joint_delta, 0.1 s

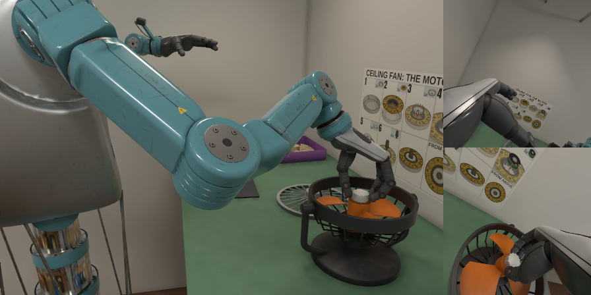R joints 31 48 -22 98 19 -90 65, 509 -444 151, 0 0 -100, 67 -74 0, 28, tips 16 25 124, 24 68 125, 6 68 125. L joints 29 30 -8 130 62 -57 66, 461 97 431, 10 -96 -26, -98 -5 -19, 96, tips 15 12 123, 21 -106 124, 4 -106 125. Torso joints 387. Base. Camera -36 -783 431, 52 80 -30, 83 -55 -2

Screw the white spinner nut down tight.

R454574522507643665298504t499498500i500502500m500502500 L500500500499500500500500 B500500500
